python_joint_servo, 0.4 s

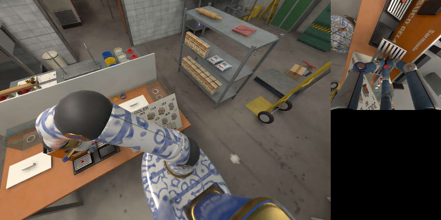R joints -60 35 -4 103 -20 40 72, 378 366 224, 25 -8 -97, 97 0 25, 8, tips 0 -12 146, 10 6 146, -11 6 146. Torso joints 587. Base. Camera 1 117 878, 47 -27 -84, -49 -87 0
arm.servo_j([-1.039, 0.606, -0.069, 1.806, -0.342, 0.692, 1.255])
arm.gripper.move(0.008)
arm.move_thumb(0.000, -0.012, 0.146)
arm.move_index(0.010, 0.006, 0.146)
arm.move_middle(-0.011, 0.006, 0.146)
torso.move(0.587)
base.move(0.000, 0.000, 0.000)

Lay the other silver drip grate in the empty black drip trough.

arm.servo_j([-1.087, 0.789, -0.109, 1.793, -0.365, 0.527, 1.349])
arm.gripper.move(0.000)
arm.move_thumb(0.000, -0.004, 0.143)
arm.move_index(-0.002, 0.001, 0.140)
arm.move_middle(-0.001, 0.000, 0.141)
